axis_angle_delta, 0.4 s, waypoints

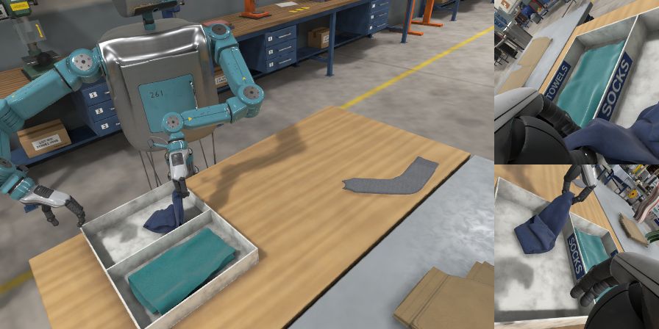R 436 -410 956, 0 0 -100, 42 91 0, 59, tips 15 10 125, 21 84 126, 4 84 125. L 435 -66 922, 2 7 -100, -97 23 0, 0, tips 20 -40 123, 21 -56 126, 7 -50 125. Base. Camera 1301 -170 1594, -77 29 -57, 41 91 -8

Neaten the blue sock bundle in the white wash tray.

right position: 0.0 0.0 0.0; gripper: 6.0; thumb: 0.0 0.0 0.0; index: 0.0 0.0 0.0; middle: 0.0 0.0 0.0
left position: -1.2 -5.2 -0.2; rotation: 0.93 -0.13 -0.34 7.8; thumb: 0.0 -3.6 -2.1; index: -0.2 2.7 -1.4; middle: -0.2 1.2 -0.7
base: 0.0 0.0 0.0
